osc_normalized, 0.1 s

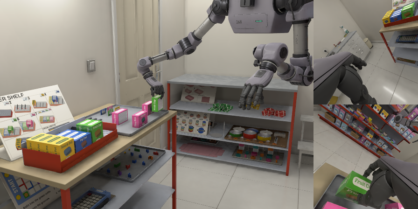R 256 -572 125, 0 -1 -100, -37 93 -1, 23, tips 14 19 124, 23 72 125, 5 43 70, -11 40 62, -27 37 56. L 380 280 268, 0 0 -100, -100 0 0, 96, tips 15 12 123, 26 -105 124, 5 -106 125, -16 -106 122, -40 -102 103. Base. Camera 1327 1009 558, -54 -80 -25, -83 56 -1

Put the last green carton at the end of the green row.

[0.053, 0.024, 0.096, -0.005, -0.008, -0.139, 0.84, 0.000, 0.000, 0.000, 0.000, 0.000, 0.000, 0.000, 0.000, -0.011, 0.000, 0.000, -0.008, 0.000, 0.000, 0.000, 0.000, 0.000, 0.000, 0.000, 0.000, 0.000, -1.00, 0.000, 0.000, 0.000, 0.000, 0.000, 0.000, 0.000, 0.000, 0.000, 0.000, 0.000, 0.000, 0.000, 0.000, 0.000, 0.000, 0.000, 0.000]
